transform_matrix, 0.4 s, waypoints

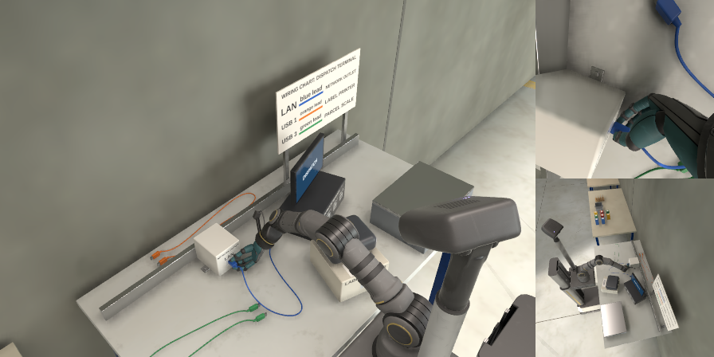R 628 89 43, 46 87 -20, -11 -16 -98, 11, tips 11 29 104, 19 52 106, 0 53 106. Base. Camera -194 674 1219, 57 -52 -64, -70 -71 -4
matrix: 0.880 -0.114 0.461 0.628 -0.474 -0.164 0.865 0.089 -0.023 -0.980 -0.198 0.043; gripper: 0.011; thumb: 0.011 0.029 0.104; index: 0.019 0.052 0.106; middle: 0.000 0.053 0.106
base: 0.000 0.000 0.000

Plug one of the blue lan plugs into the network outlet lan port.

matrix: 0.880 -0.114 0.461 0.617 -0.474 -0.163 0.865 0.067 -0.023 -0.980 -0.197 0.053; gripper: 0.034; thumb: 0.012 0.016 0.104; index: 0.018 0.067 0.104; middle: 0.001 0.066 0.105
